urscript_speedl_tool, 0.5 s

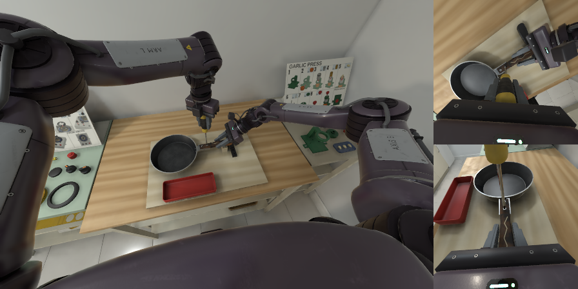R 6 563 426, -75 64 -16, -21 0 98, 29. L -49 423 415, 1 100 0, 90 -1 -44, 29. Base. Camera 633, 0 80 60, 100 0 0

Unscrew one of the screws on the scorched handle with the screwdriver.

speedl(in_tool([0.000, 0.000, 0.000, 0.00, 0.00, 0.00]), a=5) # right
rq_move(255) # right
speedl(in_tool([-0.002, 0.000, 0.000, 0.01, 0.01, -1.97]), a=5) # left
rq_move(255) # left
set_base([0.000, 0.000, 0.000])
